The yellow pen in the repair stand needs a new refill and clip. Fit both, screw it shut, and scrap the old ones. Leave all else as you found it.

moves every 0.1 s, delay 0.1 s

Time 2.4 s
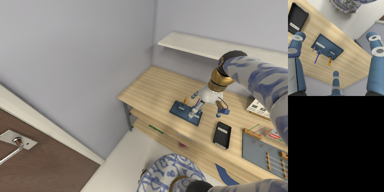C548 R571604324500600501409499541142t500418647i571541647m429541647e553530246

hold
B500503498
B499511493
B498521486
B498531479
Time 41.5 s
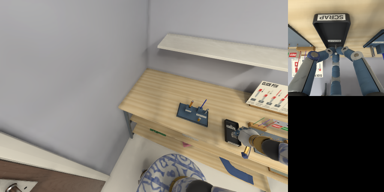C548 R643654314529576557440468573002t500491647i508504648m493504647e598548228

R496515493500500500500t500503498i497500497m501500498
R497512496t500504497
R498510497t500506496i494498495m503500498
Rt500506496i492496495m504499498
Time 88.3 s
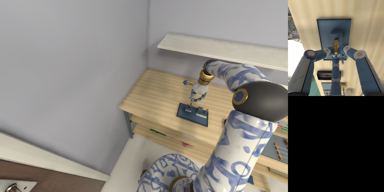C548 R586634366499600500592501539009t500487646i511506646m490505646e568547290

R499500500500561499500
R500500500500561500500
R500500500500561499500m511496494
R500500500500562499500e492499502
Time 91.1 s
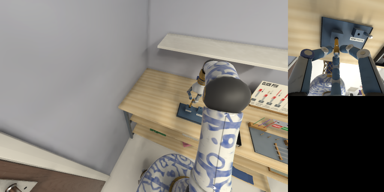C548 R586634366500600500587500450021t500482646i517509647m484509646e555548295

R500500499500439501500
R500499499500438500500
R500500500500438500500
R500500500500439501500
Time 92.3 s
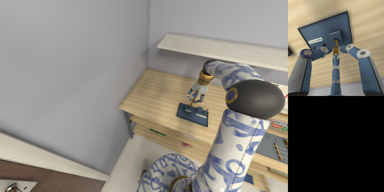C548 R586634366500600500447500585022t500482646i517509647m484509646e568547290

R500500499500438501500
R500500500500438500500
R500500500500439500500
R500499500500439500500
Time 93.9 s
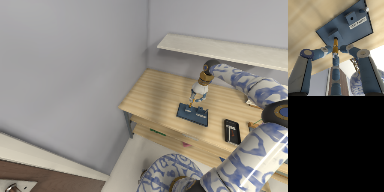C548 R587634365500600500508500400022t500482646i517509647m484509646e598560285

R500500500500502500500t500501500i498499500m502499500
R500500500500505500500t500504500i496498500m504498500
R500500500500511500500i495498500
R500500500500519500500t500504500i495498500m504498500
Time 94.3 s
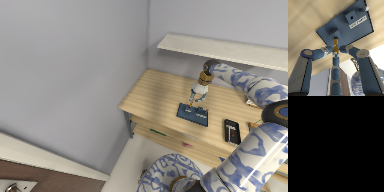C548 R587634365500600500503500400017t500484646i515508647m486508646e597559285

R500500500500536500500t500504500i495497500m504498500
R499500500500551500500t500504500i495497500m504498500
R499499500500560500500t500501499i497498498m502498498e487491501
R500500500500561499500t500506497i491495494m508495495
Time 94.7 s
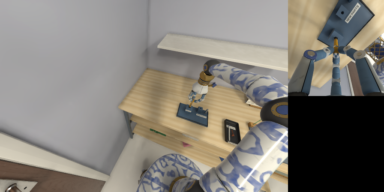C548 R586634365500600500448500414011t500486647i512507648m489507647e592556286

R500501500499561500500t500510494i486492490m513492491
R499500500499561500500t500512494i485492491m513492492
R500499500500561500500
R500499500500561499500
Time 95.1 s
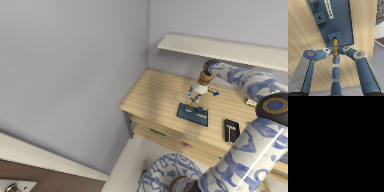C548 R586634365500600500401500485009t500487646i510506646m490506645e586552286

R500499500500562499500i487492492m512491493
R500500500499562500500
R500500500500560500500
R500500500500561500500e490496502
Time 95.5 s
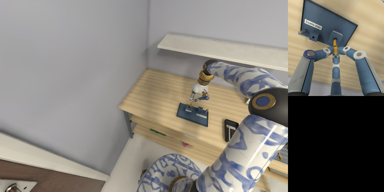C548 R586634366500600500426500568008t500487646i510506646m490506646e580550288

R500500499500561500500
R500500500500561500500
R500500500499560499500
R500500500499562500500
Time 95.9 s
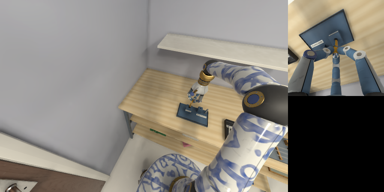C548 R586634366500600500504500600008t500487646i510506646m490506646e575548289

R500500500500562500500
R499500499500559499500
R499500500500548499500
R499500500500537500500
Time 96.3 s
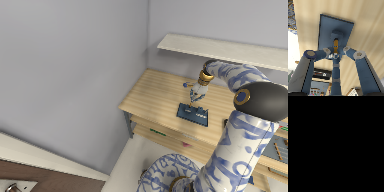C548 R586634366500600500579500562008t500487646i510506646m490507646e570548290

R499500500500530500500t500511494i487491492m511490492
R500500500500529500500
R499500500500529500500
R499499500500529500500i486493492m510489493
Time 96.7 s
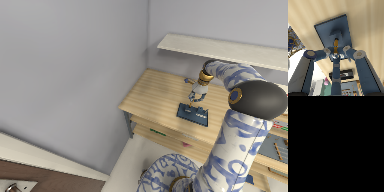C548 R586634366500600500598500522009t500487646i511505646m490507645e568547291

R499499500500529499500e498500500
R499500500500529499500
R500500500500528500500i485495492m509488493
R500500500500528500500
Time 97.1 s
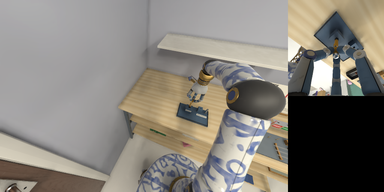C548 R586634366500600500598500480009t500487646i512503646m491507646e566547291

R500500500500529500500t500509495i486498493m507488494
R499499500500529500500t500510495i485499493m507486493
R499499500500529500500i483499492m508485492
R500500500500527499500t500511495m508484492
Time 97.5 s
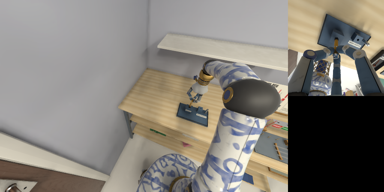C548 R586634366500600500582500442008t500488645i512502646m491508646e564547292

R499500500500521499500i483500492m507484492
R499499500500515500500i482501492m507483492
R499499500500511500500
R500500500500497500500
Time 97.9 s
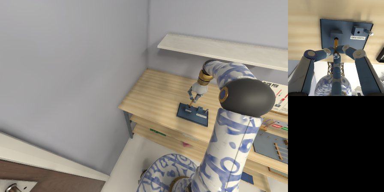C548 R586634366500600500562500422008t500488646i512502646m491508646e563547292

Rt501510494i482502492m507482492
hold
Rt501510495i481503492
hold
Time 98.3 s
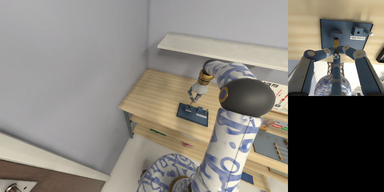C548 R586634366500600500566500425008t500488645i511504646m490508646e563547292

Rt500507497i489499495m507491495
R499499500t500502499i497500499m501497499
Rt500499500i501500500m499500500
Rt500498500i501501500m498500500
R500499499t500498500i501502500m498500500
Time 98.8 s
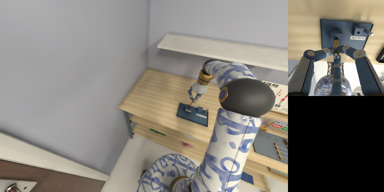C548 R586634366500600500566500425012t500487646i513503646m490510646e563547292

R500498499t500498500i501502500m498500500
R500496500t500493500i506506500m493502500
R500493500t500487500i511509500m488505500
R500489500t500483501i514511500m484507500
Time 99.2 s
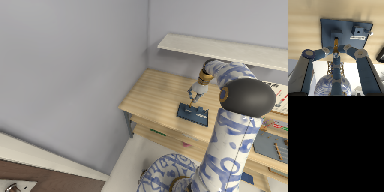C548 R586633366500600500566500425021t500482646i517507646m485511646e563547292

R500484500t500481500i516511500m483508500
R500480500t500484500i514509500m485508500
R500474498t500490500
R499471491
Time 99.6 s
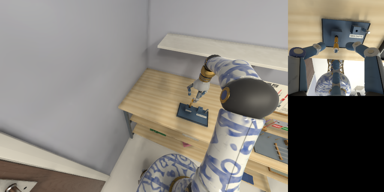C548 R586626366500600500566500425063t500460646i534519647m467520646e562545290

R497473476i502502500
R495478462m499500500
R495483455
R495488455
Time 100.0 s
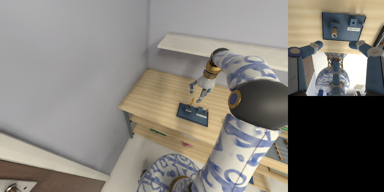C548 R584615352500600501566500425069t500457646i537521646m463521646e559538276

R495493462
R496495471
R498497485
hold
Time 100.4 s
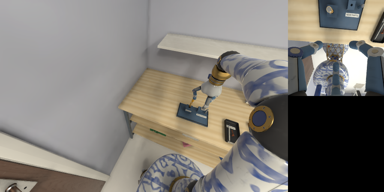C548 R583612340500600501566500425069t500457646i537522646m463521646e556533265

hold
hold
hold
hold
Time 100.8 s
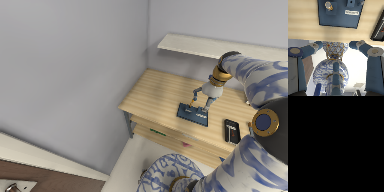C548 R583612340500600500566500425069t500457646i537522646m463521646e556533265

hold
hold
hold
hold
